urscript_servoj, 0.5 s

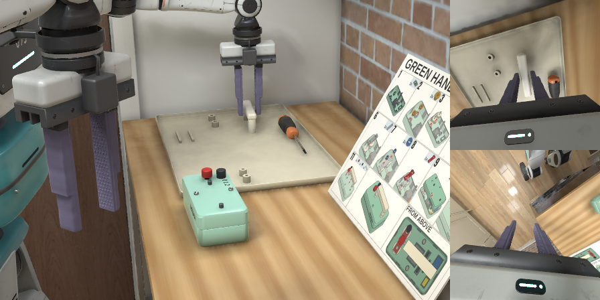R joints 145 74 -120 124 -65 102 -100, 323 -330 236, 0 0 -100, 52 85 0, 49. L joints 93 67 -104 53 98 -81 -97, 470 616 47, 0 0 -100, 99 15 0, 31. Torso joints 382. Base. Camera 529 -1031 574, -7 93 -36, 100 6 -3
servoj([2.5370, 1.2960, -2.0938, 2.1609, -1.1415, 1.7860, -1.7492]) # right
rq_move(158) # right
servoj([1.6221, 1.1742, -1.8235, 0.9236, 1.7120, -1.4188, -1.6871]) # left
rq_move(193) # left
set_torso([0.382])
set_base([0.000, 0.000, 0.0000])

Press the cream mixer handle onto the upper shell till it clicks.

servoj([1.6218, 1.1740, -1.8225, 0.9213, 1.7116, -1.4192, -1.6889]) # left
rq_move(254) # left
set_base([0.000, 0.000, 0.0004])
